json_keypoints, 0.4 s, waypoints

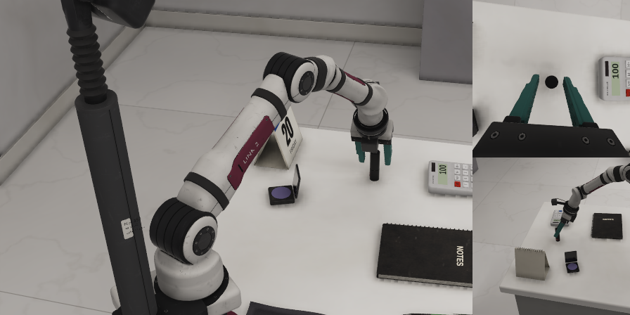R 268 -543 55, 32 -31 -89, -70 -72 0, 44. Camera -878 290 1053, 75 -33 -57, -45 -89 -8
{"arm": {"points": [229.2, -505.5, 162.6, 290.1, -519.7, 55.4, 245.5, -565.7, 55.3]}}

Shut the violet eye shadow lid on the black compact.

{"arm": {"points": [223.6, -491.0, 207.4, 271.0, -519.0, 100.1, 254.4, -536.5, 100.0]}}
